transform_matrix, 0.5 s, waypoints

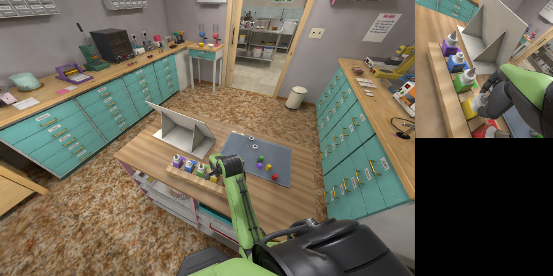R 451 -161 118, 0 0 -100, 100 -3 0, 15, tips 10 25 125, 20 65 126, 6 44 70, -10 41 62. Base. Head -17 46. Camera 127 -24 709, 66 -21 -72, -30 -95 0
matrix: 0.028 1.000 -0.002 0.451 1.000 -0.028 0.003 -0.161 0.003 -0.002 -1.000 0.118; gripper: 0.015; thumb: 0.010 0.025 0.125; index: 0.020 0.065 0.126; middle: 0.006 0.044 0.070; ring: -0.010 0.041 0.062
base: 0.000 0.000 0.000
head: -0.301 0.801

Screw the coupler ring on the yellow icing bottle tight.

matrix: 0.030 1.000 -0.002 0.451 1.000 -0.030 0.002 -0.161 0.002 -0.003 -1.000 0.119; gripper: 0.022; thumb: 0.017 0.021 0.124; index: 0.014 0.072 0.125; ring: -0.010 0.041 0.061
